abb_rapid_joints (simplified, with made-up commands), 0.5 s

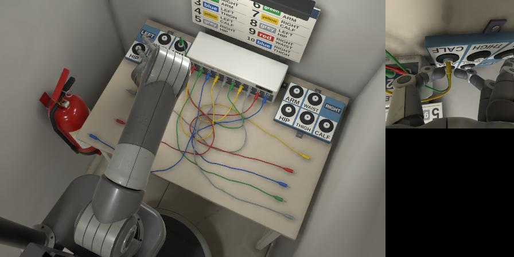R joints -6 67 24 100 40 -43 -106, 715 275 51, 70 17 -70, -10 99 14, 17, tips 0 -21 158, 30 122 159, 0 19 160, -30 125 157. Torso joints 946. Base. Camera 61 -271 1470, 29 21 -93, 52 -85 -3
MoveAbsJ [-6.3,67.4,23.9,99.7,39.7,-43.0,-105.8], v10, fine, tool0;
g_MoveTo 16.9;
Set_thumb [0.0,-21.4,157.8];
Set_index [30.3,122.3,159.2];
Set_middle [0.0,18.9,160.2];
Set_ring [-30.3,125.1,156.6];
Set_torso [945.9];
Set_base [0.0,0.0,0.0];

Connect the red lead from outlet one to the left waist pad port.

MoveAbsJ [-4.6,63.0,25.7,106.7,40.8,-45.8,-103.6], v80, fine, tool0;
g_MoveTo 14.5;
Set_thumb [0.0,-20.3,157.7];
Set_index [30.3,123.9,158.1];
Set_middle [0.0,18.0,160.3];
Set_ring [-30.3,124.0,156.7];
